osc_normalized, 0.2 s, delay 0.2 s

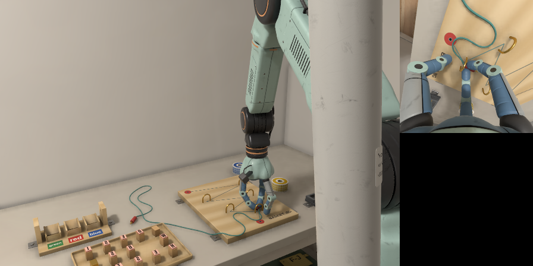R 358 -243 37, -6 1 -100, 96 -25 -7, 24, tips 0 -39 147, 10 4 146, -9 4 147. Base. Camera -174 483 548, 69 -65 -31, -69 -72 -2

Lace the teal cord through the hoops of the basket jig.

[0.045, 0.069, 0.000, 0.000, 0.000, 0.000, 0.87, 0.000, 0.000, 0.000, 0.000, 0.000, 0.000, 0.000, 0.000, 0.000, 0.000, 0.000, 0.000]
